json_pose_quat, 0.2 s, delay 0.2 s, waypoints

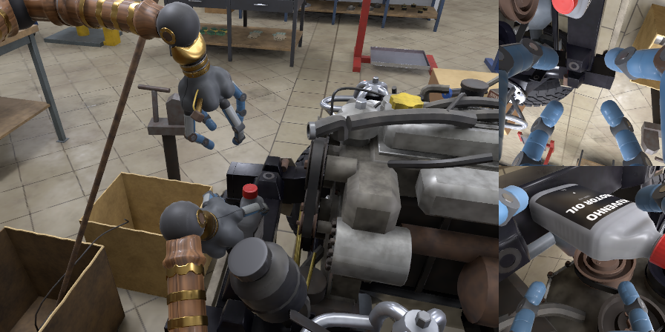R 602 210 155, 61 39 -69, 79 -24 56, 144, tips 0 -82 178, 82 0 179, 0 82 179, -82 0 179. L 637 326 371, 33 4 -94, -93 -17 -33, 72, tips 0 46 178, 46 0 179, 0 -46 179, -46 0 179. Camera 264 -402 839, 43 70 -57, 85 -52 0
{"right": {"position": [0.602, 0.210, 0.155], "rotation": [0.062, 0.685, 0.614, 0.387], "gripper": 0.144, "thumb": [0.000, -0.082, 0.178], "index": [0.082, 0.000, 0.179], "middle": [0.000, 0.082, 0.179], "ring": [-0.082, 0.000, 0.179]}, "left": {"position": [0.637, 0.326, 0.371], "rotation": [0.123, -0.758, 0.630, -0.115], "gripper": 0.072, "thumb": [0.000, 0.046, 0.178], "index": [0.046, 0.000, 0.179], "middle": [0.000, -0.046, 0.179], "ring": [-0.046, 0.000, 0.179]}}

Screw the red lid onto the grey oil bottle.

{"done": true}
